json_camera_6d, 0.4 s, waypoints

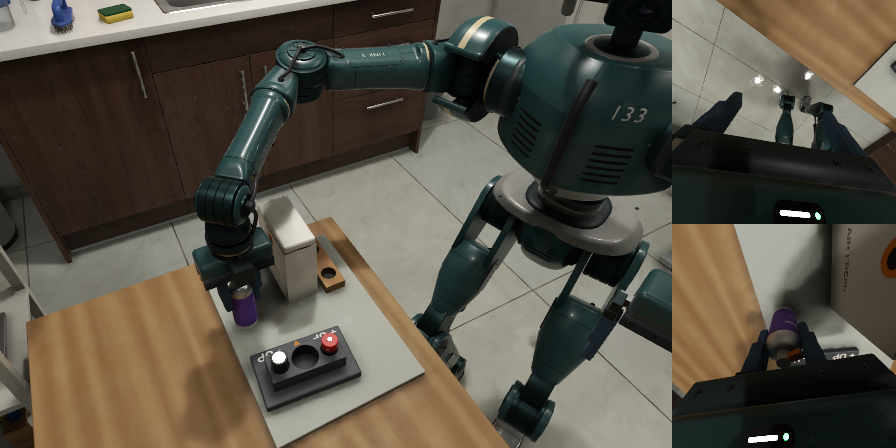R -156 121 787, -2 73 69, 87 -33 37, 39. L 329 164 496, -1 73 68, -74 -46 49, 110. Base. Camera 705, 1 -73 -68
{"right": {"position": [-0.156, 0.121, 0.787], "rotation": [-0.496, -0.604, 0.624, 0.868, -0.330, 0.371], "gripper": 0.039}, "left": {"position": [0.329, 0.164, 0.496], "rotation": [-0.672, 0.501, -0.545, -0.741, -0.464, 0.486], "gripper": 0.110}, "base": [0.000, 0.000, 0.000]}

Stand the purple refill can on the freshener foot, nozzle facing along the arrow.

{"right": {"position": [-0.133, 0.102, 0.742], "rotation": [-0.705, -0.493, 0.510, 0.709, -0.471, 0.525], "gripper": 0.027}, "left": {"position": [0.329, 0.164, 0.496], "rotation": [-0.672, 0.501, -0.546, -0.741, -0.464, 0.486], "gripper": 0.110}, "base": [0.000, 0.000, 0.000]}
